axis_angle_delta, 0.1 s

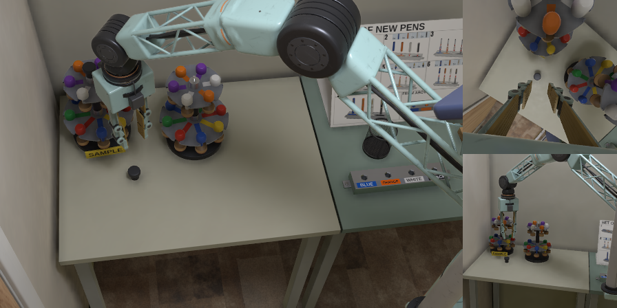R 555 809 977, 0 -1 -100, 46 -89 1, 46. Camera -424 761 2296, 55 -12 -82, -15 -99 5

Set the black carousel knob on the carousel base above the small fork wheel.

position: -0.3 0.8 -3.5; rotation: 0.08 -0.02 1.00 9.0
